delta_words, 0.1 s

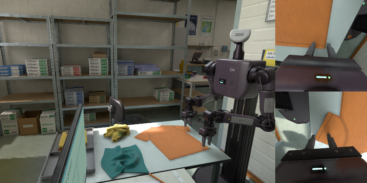R 441 632 1382, 0 100 -1, -91 0 -40, 41. L 483 633 1075, 0 100 0, 92 0 40, 40. Base. Camera 662, 0 24 97, 100 -2 0

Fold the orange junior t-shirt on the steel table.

R right 2 down 9 away 1 tipaway 0 L right 2 down 8 away 1 tipaway 0 B500500500
